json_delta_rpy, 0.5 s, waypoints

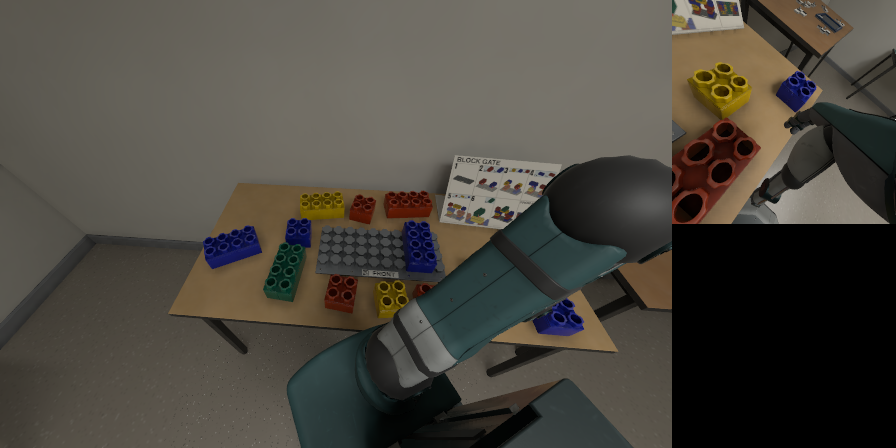R 70 -395 151, 24 14 -96, -35 -91 -22, 96, tips 16 -12 123, 21 106 124, 4 107 125. Base. Camera 12 141 856, 60 -27 -75, -41 -91 0

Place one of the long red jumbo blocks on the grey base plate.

{"arm": {"position": {"x": -0.6, "y": -0.2, "z": -0.1}, "rotation": {"roll": 0.0, "pitch": 0.1, "yaw": 0.0}, "thumb": {"thumb_x": -0.1, "thumb_y": 0.0, "thumb_z": 0.0}, "index": {"index_x": -0.1, "index_y": 0.7, "index_z": 0.2}, "middle": {"middle_x": 0.1, "middle_y": -0.4, "middle_z": -0.1}}, "base": {"forward": 104.2, "left": -4.1, "turn_left": -4.8}}
